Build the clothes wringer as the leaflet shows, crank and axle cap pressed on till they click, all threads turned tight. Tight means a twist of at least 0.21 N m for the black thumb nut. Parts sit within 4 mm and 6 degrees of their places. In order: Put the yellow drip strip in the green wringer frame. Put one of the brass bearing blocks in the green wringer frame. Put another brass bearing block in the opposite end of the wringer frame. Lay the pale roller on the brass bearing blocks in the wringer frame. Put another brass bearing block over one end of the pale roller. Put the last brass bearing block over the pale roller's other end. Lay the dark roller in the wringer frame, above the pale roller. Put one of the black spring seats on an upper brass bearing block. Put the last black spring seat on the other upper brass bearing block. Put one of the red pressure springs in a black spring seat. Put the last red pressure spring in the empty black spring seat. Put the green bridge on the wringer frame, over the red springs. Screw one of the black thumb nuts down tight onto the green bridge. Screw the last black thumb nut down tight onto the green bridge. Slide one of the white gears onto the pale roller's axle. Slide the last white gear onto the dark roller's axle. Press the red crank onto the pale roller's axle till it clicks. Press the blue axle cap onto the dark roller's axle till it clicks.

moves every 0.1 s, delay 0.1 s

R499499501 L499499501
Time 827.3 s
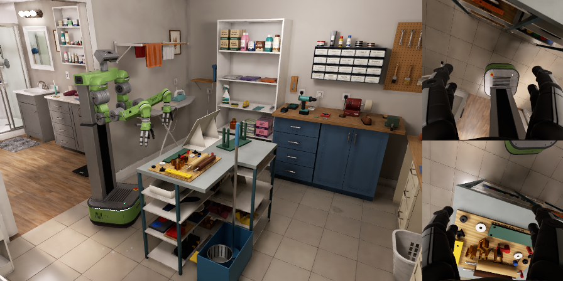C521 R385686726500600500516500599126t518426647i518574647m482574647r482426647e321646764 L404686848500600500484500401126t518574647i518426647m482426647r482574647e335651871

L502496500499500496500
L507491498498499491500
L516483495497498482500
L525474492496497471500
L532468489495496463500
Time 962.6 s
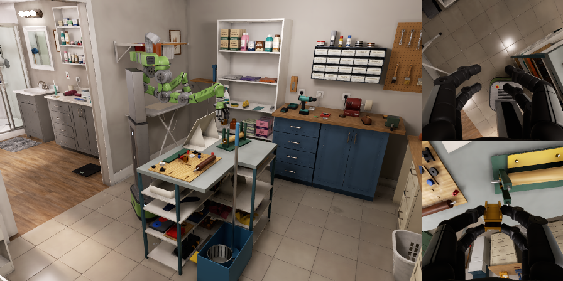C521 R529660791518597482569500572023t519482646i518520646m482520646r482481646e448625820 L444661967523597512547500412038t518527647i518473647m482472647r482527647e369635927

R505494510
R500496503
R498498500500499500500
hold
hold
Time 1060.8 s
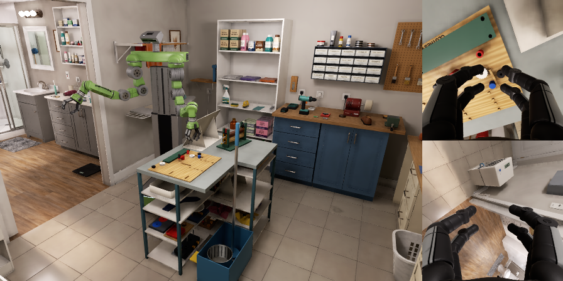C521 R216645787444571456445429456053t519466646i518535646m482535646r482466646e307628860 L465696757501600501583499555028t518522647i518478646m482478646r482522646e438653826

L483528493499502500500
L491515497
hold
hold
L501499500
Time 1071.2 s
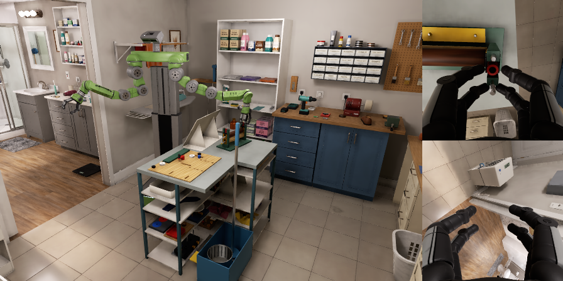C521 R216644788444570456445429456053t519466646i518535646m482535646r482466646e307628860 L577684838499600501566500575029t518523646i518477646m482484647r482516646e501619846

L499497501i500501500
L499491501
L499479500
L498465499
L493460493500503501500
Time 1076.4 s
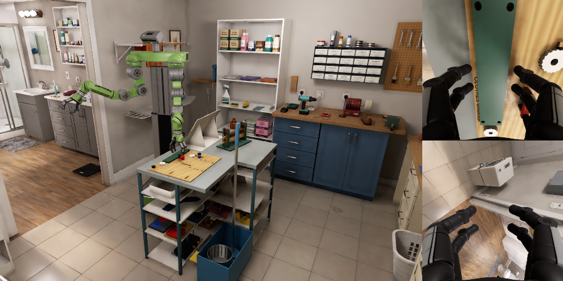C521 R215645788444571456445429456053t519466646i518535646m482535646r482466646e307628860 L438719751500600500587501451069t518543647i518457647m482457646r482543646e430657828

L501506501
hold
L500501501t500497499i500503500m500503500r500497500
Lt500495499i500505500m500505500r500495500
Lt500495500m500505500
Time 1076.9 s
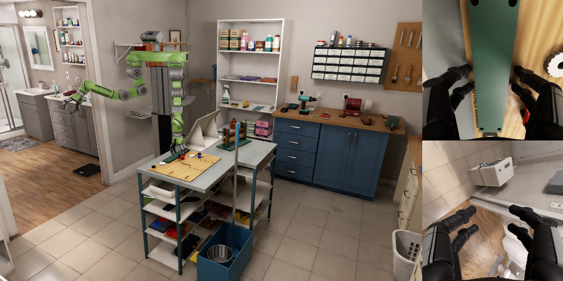C521 R215644788444571456445429456053t519466646i518535646m482535646r482466646e307628860 L438722751500600500587500451069t518542647i518457646m482458646r482543646e430658828

Lt500495500i500505500m500505500r500495500
Lt500495500i500505500m500505500r500495500
Lt500495500i500505500m500505500r500495500
Lt501500500i500505500m500500501r500495500
Li500501500m500499500r500495500
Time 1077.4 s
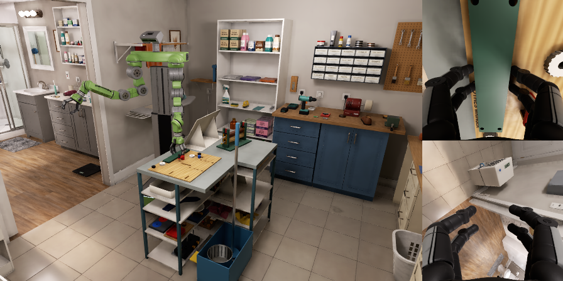C521 R215645788444571456445429456053t519466646i518535646m482535646r482466646e307628860 L437722751499600500587501451058t518535647i518462646m482462647r482536646e430658828

Lt500501500r500495500
Lt500488498i500516498m500516497r500485498
Lt500476494i500533491m500533491r500469491
Lt500468489i500545483m500545483r500457483
hold
L501499501i500543484
L501495501t500470490m500543484
L501487501
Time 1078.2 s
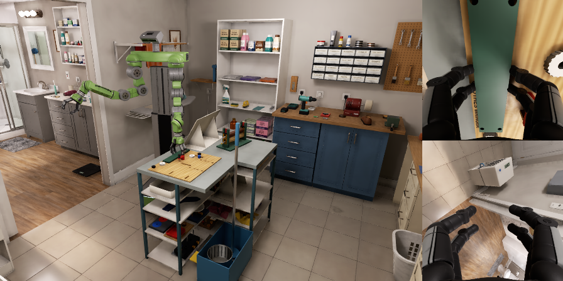C521 R215645788444571456445429456053t519466646i518535646m482535646r482466646e307628860 L438722751499600500587500451053t519533646i518464646m482464646r482533646e430658828

L501477500
L507468499500498500500
L514460497500495500500
L527454491499490500500
L538452487499486500500
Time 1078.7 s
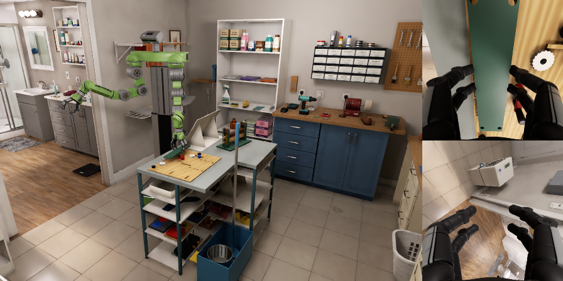C521 R215644788444571456445429456053t519466646i518535646m482535646r482466646e307628860 L441708750500600500589500455053t519533646i518464646m482464646r482533646e431654825

L546452486500484500500
L548451486500483500500
L548450485500483500500
L548449486500483500500
L547449487500483500500
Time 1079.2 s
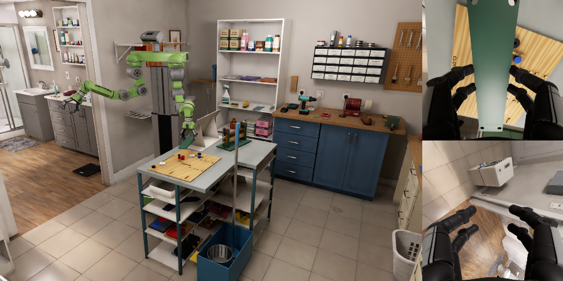C521 R216644787444571456445429456053t519466646i518535646m482535646r482466646e307628860 L465685743499600500598501482053t519533646i518464646m482464646r482533646e442642812

L544452490500484499500
L528468495499489499500
L510486499
Le499486502
L498497501
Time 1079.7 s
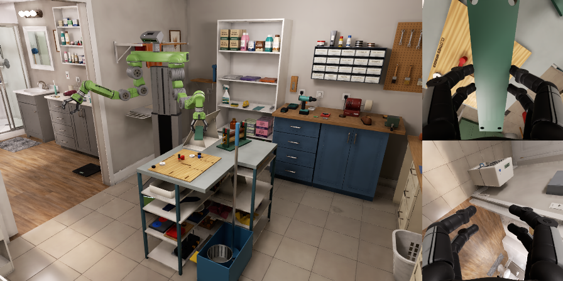C521 R216644787444570456445429456053t519466646i518535646m482535646r482466646e307628860 L480670739500600500600500501053t519533646i518464646m482464646r482533646e449632805

L502494501500499500500
L517478497500493500500
L535459493499487500500
L545447492499483500500
L545447494499482500500
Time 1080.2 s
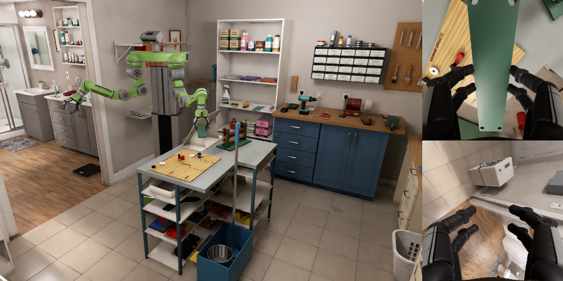C521 R216644787444571456445429456053t519466646i518535646m482535646r482466646e307628860 L489659737500600500599500514053t519533646i518464646m482464646r482533646e457621800

L543446496499481499500
L542445497499480499500
L542447500500479499500
L544455503499477500500
L549473508499472499500
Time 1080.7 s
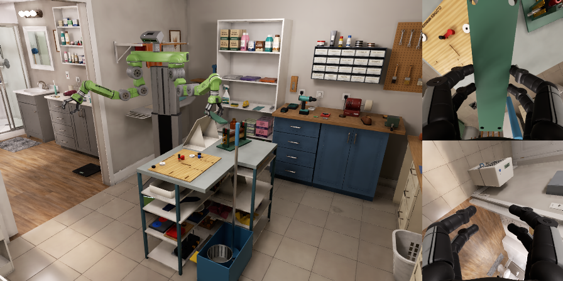C521 R216644787444570456445429456053t519466646i518535646m482535646r482466646e307628860 L509636735499600501590500544053t519533646i518464646m482464646r482533646e469601794

L554493514499467499500
L553512524499464499500
L547524533499462499500
L537530543499462499500
L528530550499462499500
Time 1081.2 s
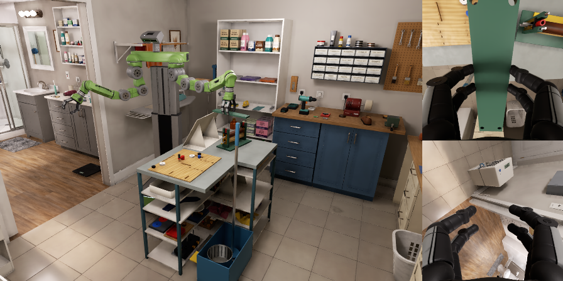C521 R216644787444570456445429456053t519466646i518535646m482535646r482466646e307628860 L538637745499600500544500590053t519533646i518464646m482464646r482533646e486601798

L518529557500464499500
L511526561500466499500
L505525563500469499500
L501524564500471500500
L497523564501472500500
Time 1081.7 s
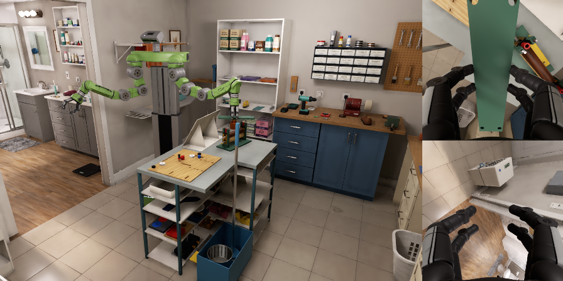C521 R216644788444570456445429456053t519466646i518535646m482535646r482466646e307628860 L545652775500600499484501599053t519533646i518464646m482464646r482533646e485619817

L495521565501473500500
L493521565501474500500
L491520564501475500500
L490519563501476501500
L491517559501478501500
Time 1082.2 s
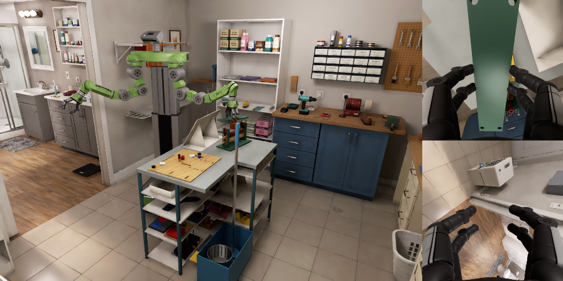C521 R216644788444570456445429456053t519466646i518535646m482535646r482466646e307628860 L542664807500600499440501580053t519533646i518464646m482464646r482533646e475631836

L493513545500484500500
L495508529501490500500
L497503514501495500500
hold
hold
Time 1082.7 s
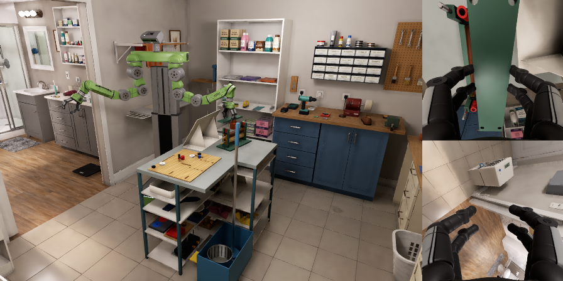C521 R216644788444570456445429456053t519466646i518535646m482535646r482466646e307628860 L540670824500600499424500565053t519533646i518464646m482464646r482533646e471635842

L499498501
hold
hold
L498497502
L498497503
hold
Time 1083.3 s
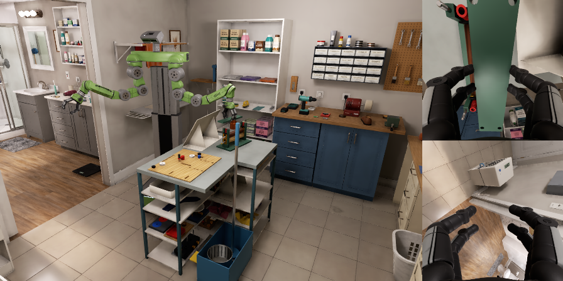C521 R216644788444570456445429456053t519466646i518535646m482535646r482466646e307628860 L540670824499600499424500566053t519533646i518464646m482464646r482533646e470635842

hold
hold
L502498498501500499500
L505498495
L511498489501500499500e510495493
L516498484501501499500e514491490
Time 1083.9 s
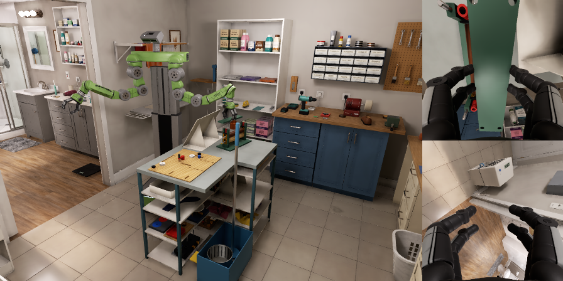C521 R216644788444570456445429456053t519466646i518535646m482535646r482466646e307628860 L541670823500600500424500565053t519533646i518464646m482464646r482533646e473634841

L518500482501501498500e514490489
L516502484
L511503489
L505503495500500499500
L500503500
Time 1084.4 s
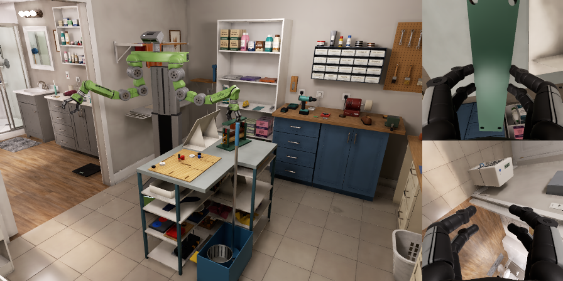C521 R216644787444570456445429456053t519466646i518535646m482535646r482466646e307628860 L549672815501600502425499566053t519533646i518464646m482464646r482533646e479632837

L499503501
hold
L499501502
L499499502
hold
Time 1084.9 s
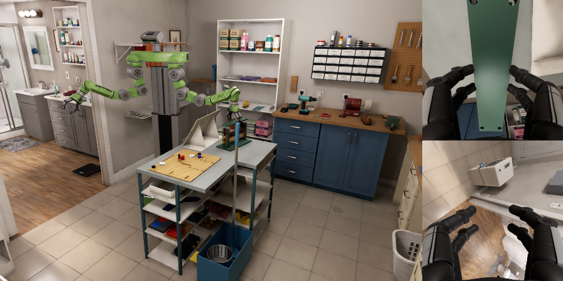C521 R216644788444570456445429456053t519466646i518535646m482535646r482466646e307628860 L549674814501600502425500566053t519533646i518464646m482464646r482533646e478633837

hold
hold
L499498502
L499500502
L499503502
L498505501
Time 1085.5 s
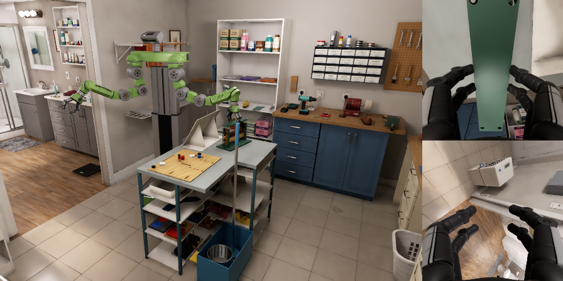C521 R216644787444570456445429456053t519466646i518535646m482535646r482466646e307628860 L549676814501600502425500566053t519533646i518464646m482464646r482533646e478634837

L498507501
L498507502
L499505502
L499502502
hold
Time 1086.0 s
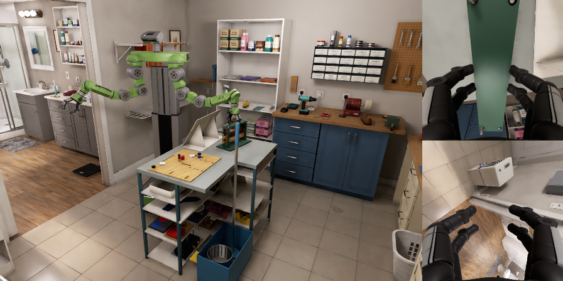C521 R216644787444570456445429456053t519466646i518535646m482535646r482466646e307628860 L549680814501600502425500566053t519533646i518464646m482464646r482533646e478636837

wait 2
L498498502t500485496i500523495m500523495r500478494
Lt500499500i500501500m500501500r500499500
Lt500501500i500499500m500499500r500501500
Lt500502500i500499500m500499500r500501500
L499499501t500502500i500499500m500499500r500502500
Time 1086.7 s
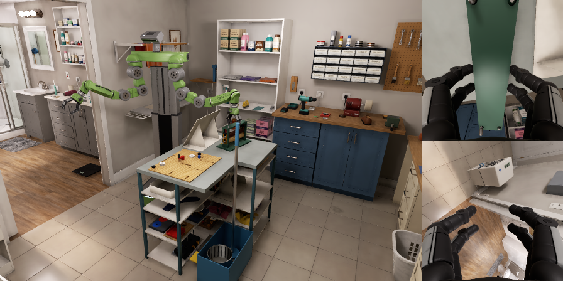C521 R216644788444570456445429456053t519466646i518535646m482535646r482466646e307628860 L549680815502600502425500566058t519535646i518461646m482461647r482535646e477636837

Lt500503500i500499500m500499500r500503500
Lt500507500i500494500m500494500r500507500
Lm500495500r500507500
Lt500505500i500497500m500497500
Li500501500m500501500
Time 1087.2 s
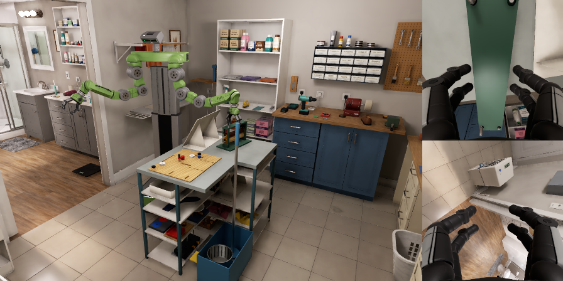C521 R216644788444570456445429456053t519466646i518535646m482535646r482466646e307628860 L549680814502600502425500566071t519542646i518455646m482456647r482542646e478636837

L499496501m500501500
L499491501
L500480501
L500467502
L500462502
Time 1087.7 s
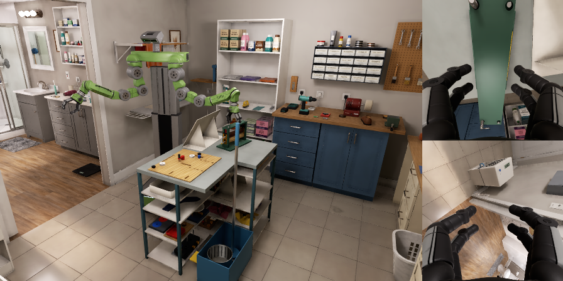C521 R216644788444570456445429456053t519466646i518535646m482535646r482466646e307628860 L549672814502600502425500566070t519543646i518457646m482457647r482543646e479632837

L499469501
L499481501
L499491501
hold
hold
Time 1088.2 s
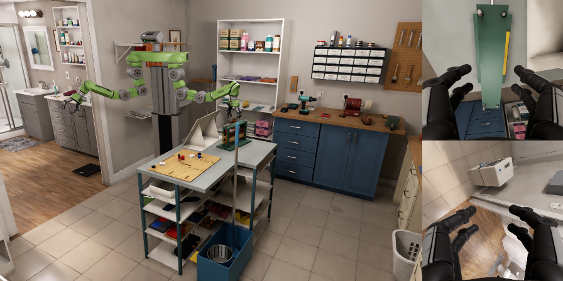C521 R216644788444570456445429456053t519466646i518535646m482535646r482466646e307628860 L549663814502600502425500566070t519543646i518457646m482457647r482543646e479626836

hold
hold
hold
L500499501
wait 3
B502499500
B509498500
B520495500
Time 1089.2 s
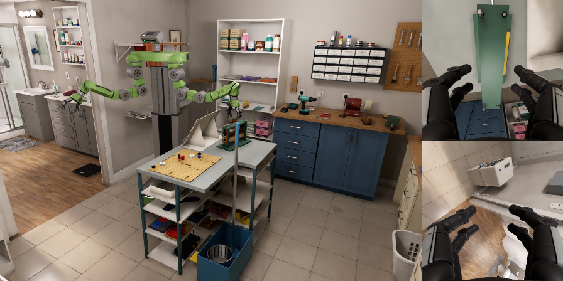C521 R216644787444570456445429456053t519466646i518535646m482535646r482466646e306628858 L549663814501600502425500566070t519543646i518457646m482457647r482543646e479626835

B532492500
B541489500
B549488500
B554486499
B556486499
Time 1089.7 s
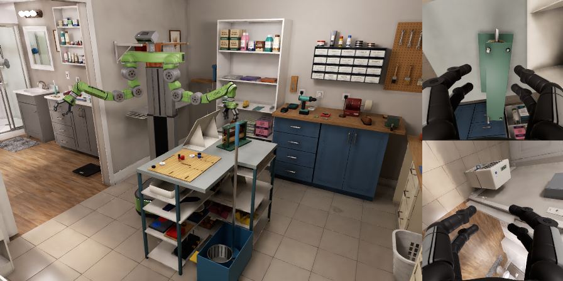C521 R204644767444570456445429456053t519466646i518535646m482535646r482466646e296628839 L538663793502600502425500566070t519543646i518457646m482457647r482543646e468626815

B556485500
B554486500
B550487500
B543489499
B535491500
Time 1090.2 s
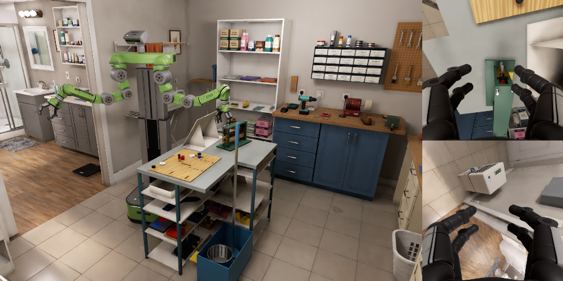C521 R192645745444571456445429456053t519466646i518535646m482535646r482466646e285628819 L525663771502600502425500566070t519543646i518457646m482457647r482543646e457626795

B525494500
B515497500
hold
hold
hold
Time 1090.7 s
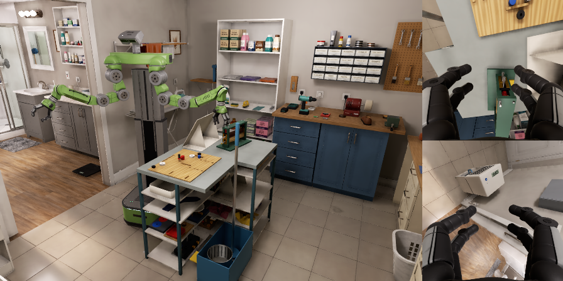C521 R187644737444571456445429456053t519466646i518535646m482535646r482466646e279628809 L521663763502600502425500566070t519543646i518457646m482457647r482543646e451626785

hold
hold
hold
hold
hold
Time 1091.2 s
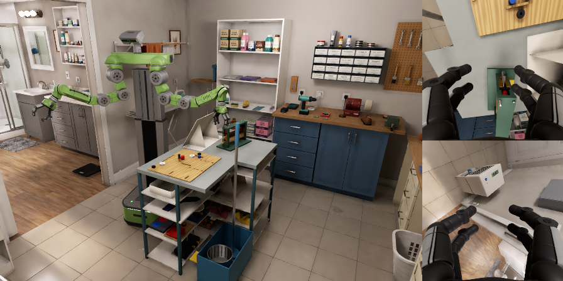C521 R187645736444571456445429456053t519466646i518535646m482535646r482466646e279628808 L521663762502600502425500566070t519543646i518457646m482457647r482543646e451626785

hold
hold
L493501498500502500500t500495500i500505500m500505500r500495500
L483503491500505500500t500489500i500511500m500511500r500489500
L468507482500509500500t500488500i500512500m500512500r500488500
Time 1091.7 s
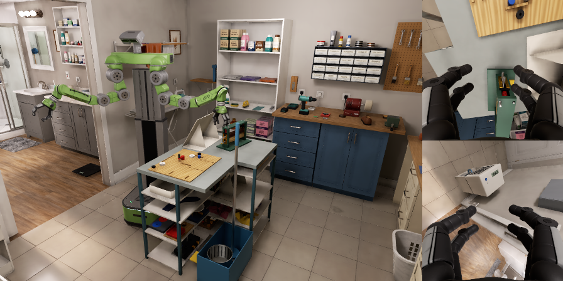C521 R188644737444570456445429456053t519466646i518535646m482535646r482466646e279628808 L519664762501600502426500568065t519540646i518459646m482459647r482541646e451627785

R498501500 L457509475500512500500t500488500i500512500m500512500r500488500
L449511472500515500500t500496499i500506499m500506499r500494499
L446512470499516501500t500487497i500520495m500520495r500480495
L445513470499516501500t500498500i500503500m500503500r500498500
L446513470500516501500t500491498i500513497m500514497r500487497
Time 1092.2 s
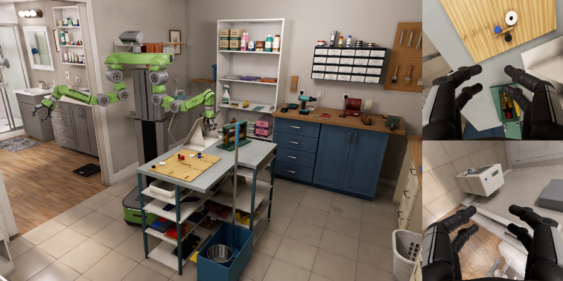C521 R187645736444571456445429456053t519466646i518535646m482535646r482466646e279628808 L493670746502600501447501585026t519522645i518480644m482480644r482520644e431635783

L446513469500517501500t500504502i500493502m500494502r500507502
L446514468500517502500r500506502
L446514469499516501500
L446514469499516501500m500496501
L446513469500516501500
